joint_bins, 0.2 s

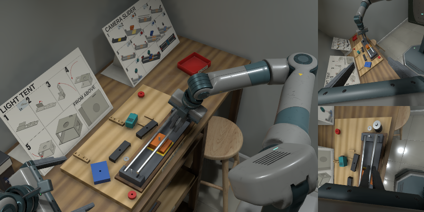R joints 39 91 -43 131 -107 73 139, 465 -488 902, 33 -4 -94, -94 11 -33, 10. L joints 72 28 -36 110 -74 89 -48, 528 17 1153, -8 -78 -62, -81 41 -41, 128. Torso joints 650. Base. Camera 92 439 1983, 31 -65 -70, -90 -43 0

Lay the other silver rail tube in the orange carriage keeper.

124 130 124 126 128 117 128 1 128 128 128 128 128 128 128 255 128 128 128 128
